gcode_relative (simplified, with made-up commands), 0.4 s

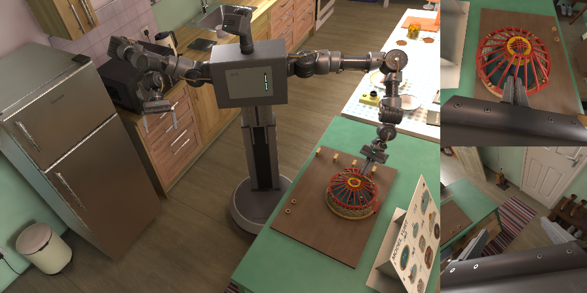R 444 -381 532, 75 16 -64, 37 -91 20, 110. L 399 495 153, 47 -44 -77, -68 -73 0, 4. Base. Camera 1461 110 1437, -69 -17 -70, -9 98 -15

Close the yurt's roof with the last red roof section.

T2 G91 G1 X0.9 Y0.4 Z-5.9 A0.0 B0.0 C0.3 S0.2
